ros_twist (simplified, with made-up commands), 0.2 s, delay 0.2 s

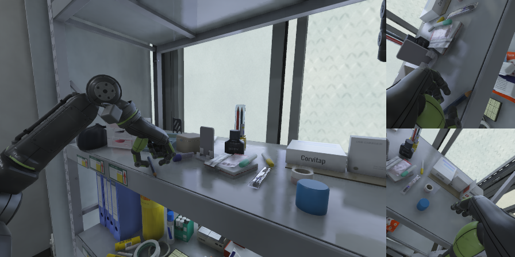R 296 12 1551, 0 0 -100, 100 0 0, 96, tips 15 -12 123, 21 106 124, 4 106 125, -13 107 122, -28 104 102. L 375 412 1332, 10 18 -98, -86 51 0, 11, tips 17 -28 106, 18 -66 108, 6 -43 75, -10 -40 67, -21 -39 60. Camera 94 60 1496, 78 61 -14, 62 -79 0

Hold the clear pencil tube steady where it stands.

right_twist: {linear: {x: 0.000, y: 0.000, z: 0.000}, angular: {x: 0.00, y: 0.00, z: 0.00}}
right_gripper: {position: 0.096}
right_thumb: {thumb_x: 0.000, thumb_y: 0.000, thumb_z: 0.000}
right_index: {index_x: 0.000, index_y: 0.000, index_z: 0.000}
right_middle: {middle_x: 0.000, middle_y: 0.000, middle_z: 0.000}
right_ring: {ring_x: 0.000, ring_y: 0.000, ring_z: 0.000}
right_little: {little_x: 0.000, little_y: 0.000, little_z: 0.000}
left_twist: {linear: {x: -0.005, y: -0.004, z: -0.026}, angular: {x: 0.00, y: 0.00, z: -0.05}}
left_gripper: {position: 0.011}
left_thumb: {thumb_x: 0.000, thumb_y: 0.000, thumb_z: 0.000}
left_index: {index_x: 0.000, index_y: 0.000, index_z: 0.000}
left_middle: {middle_x: 0.000, middle_y: 0.000, middle_z: 0.000}
left_ring: {ring_x: 0.000, ring_y: 0.000, ring_z: 0.000}
left_little: {little_x: 0.000, little_y: 0.000, little_z: 0.000}
